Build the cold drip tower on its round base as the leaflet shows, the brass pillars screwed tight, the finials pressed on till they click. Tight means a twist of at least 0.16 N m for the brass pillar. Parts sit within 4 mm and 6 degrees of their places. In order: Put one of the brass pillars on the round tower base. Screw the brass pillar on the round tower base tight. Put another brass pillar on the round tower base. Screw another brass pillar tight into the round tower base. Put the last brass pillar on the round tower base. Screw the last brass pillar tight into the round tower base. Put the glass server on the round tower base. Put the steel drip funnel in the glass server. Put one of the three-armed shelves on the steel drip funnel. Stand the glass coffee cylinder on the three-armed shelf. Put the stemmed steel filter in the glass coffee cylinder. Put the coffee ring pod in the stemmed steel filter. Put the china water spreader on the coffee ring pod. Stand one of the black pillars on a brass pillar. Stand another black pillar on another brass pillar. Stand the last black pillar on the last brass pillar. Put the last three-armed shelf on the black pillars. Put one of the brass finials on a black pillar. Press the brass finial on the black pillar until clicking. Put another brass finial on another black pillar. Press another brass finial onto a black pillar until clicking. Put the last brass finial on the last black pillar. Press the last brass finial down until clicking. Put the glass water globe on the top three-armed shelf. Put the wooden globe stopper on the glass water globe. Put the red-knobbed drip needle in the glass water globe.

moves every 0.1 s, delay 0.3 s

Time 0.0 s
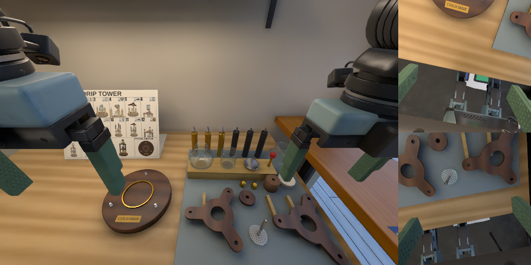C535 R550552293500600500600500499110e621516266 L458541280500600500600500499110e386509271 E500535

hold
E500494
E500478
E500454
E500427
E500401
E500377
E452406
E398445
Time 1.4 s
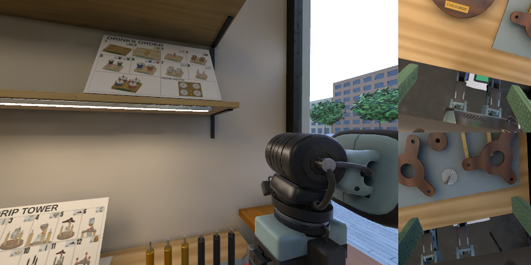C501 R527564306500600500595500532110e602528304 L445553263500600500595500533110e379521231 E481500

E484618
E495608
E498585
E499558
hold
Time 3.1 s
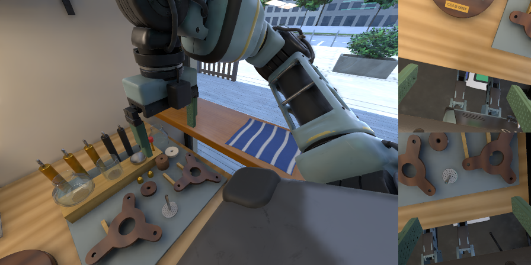C538 R484550311500600500565500576110e548519349 L435540232500600500565500576110e394511172 E450538

R501481500e494493499 L501481500500500500500e500487504
R500480500e499484498 L500480500e501486504
R499480500e502481497 L500481500e501486503
R500483500e502482497 L500483500e501488503
R500487500e502486498 L499486501e500491503
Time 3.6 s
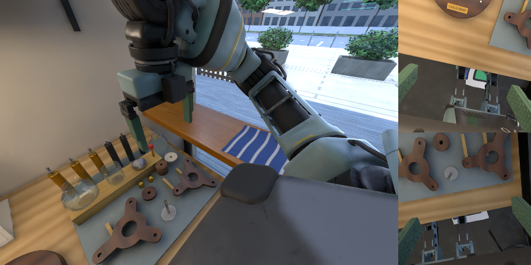C538 R482549313499600500565500576110e538532352 L433538234499600501565500576110e391517179 E450538

R499495501e503491498 L499494501499500499500e499496502
R499501501 L499501501e499500501
R499502500499500500500 Le499503501
hold
hold
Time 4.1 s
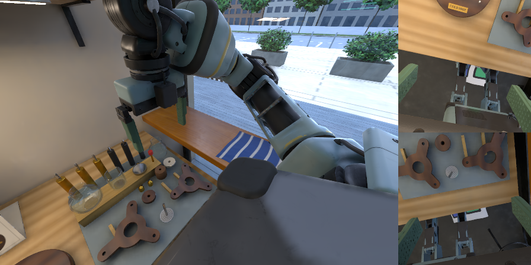C538 R478554316499600500565500576110e535535354 L429543237500600500565500576110e387523184 E450538

hold
B499502505
B498506517
B497510533
B495514547
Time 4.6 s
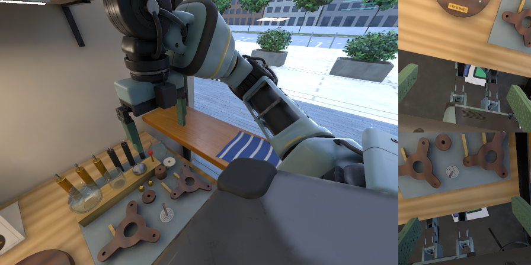C538 R478554316499600499565501576110e536535354 L429543237500600500565500576110e387523184 E450538

B493518558
B492521565
B491522569
B491522569
B492520565
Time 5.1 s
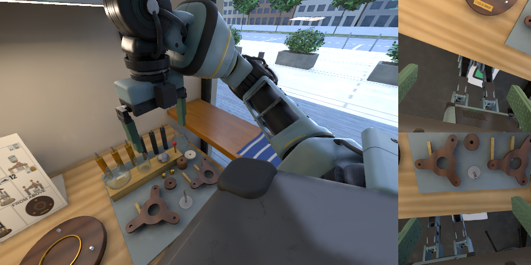C538 R478554316499600499565501576110e540535354 L429543237500600500565500576110e387523188 E450538

B494517557
B495514546
R501500502500500500500 B496510533
B498505517
hold
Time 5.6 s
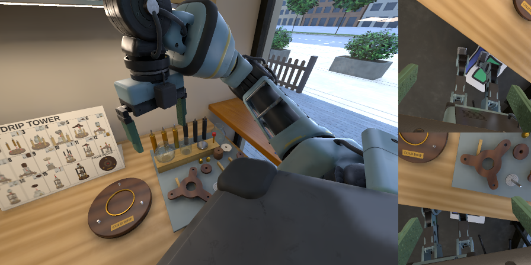C538 R478553316500600499565501576110e538535355 L429543237500600500565500576110e387523187 E450538

hold
hold
hold
hold
hold
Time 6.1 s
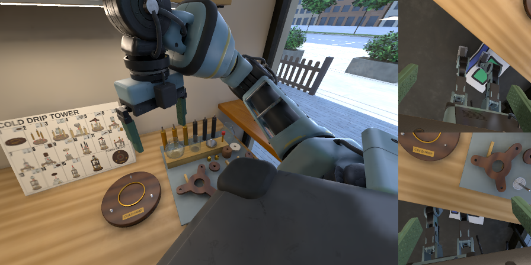C538 R478553316500600499565501576110e535534353 L429543237500600500565500576110e387523183 E450538

hold
R497510508500501500500e506498500
R493520516500503499460e513496501
R490527526500506500460e517496501
R487532535500509500460e517496501
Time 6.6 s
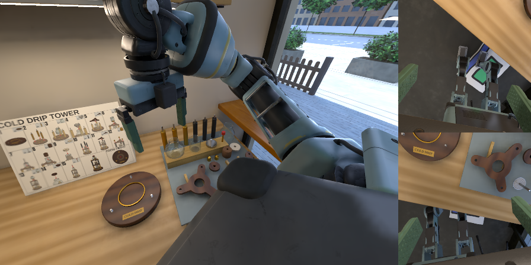C538 R478554316500600499565501576110e535535354 L429543237500600500565500576110e387523184 E450538

R486531541500510501460e512502501
R486528545500510501466e506510502
R486525547500510501500
R486523549501510500500
R486521550501511500500
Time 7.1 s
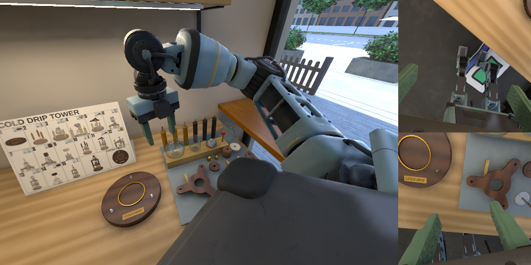C538 R471570334500600499575500566053e543534355 L429543237500600500565500576110e387523184 E450538

R486520550500511500500
R486520550500510501500
R485519550501510501500
R486517549501510500500
R487515545501508500500
